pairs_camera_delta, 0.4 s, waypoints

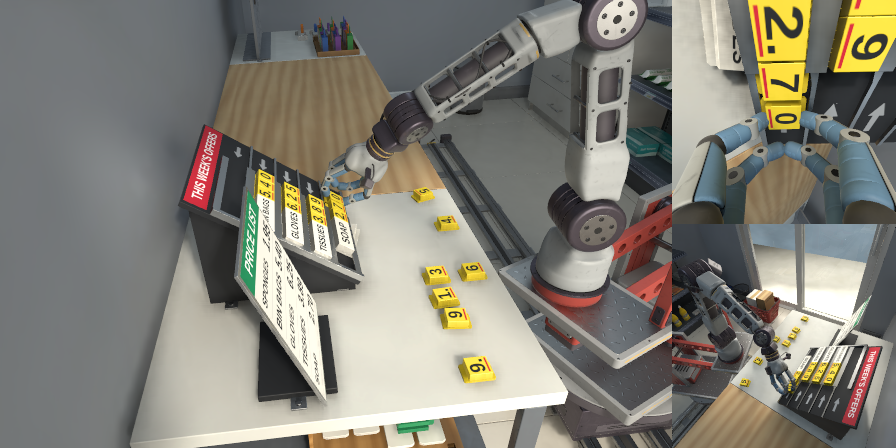R 4 -77 1140, -54 51 67, -84 -40 -37, 31, tips 18 -23 147, 18 24 147, -18 7 142, -18 -7 142. Base. Camera 629, -4 -84 -55

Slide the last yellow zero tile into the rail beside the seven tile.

position x=+2 y=+11 z=-13 rotation rx=+0.0 ry=-0.1 rz=+0.0 grip=-15 thumb thumb_x=+0 thumb_y=+13 thumb_z=-4 index index_x=+0 index_y=-19 index_z=-6 middle middle_x=+0 middle_y=-2 middle_z=-1 ring ring_x=+0 ring_y=+2 ring_z=-1 | base forward=+0 left=+0 turn_left=+0.0
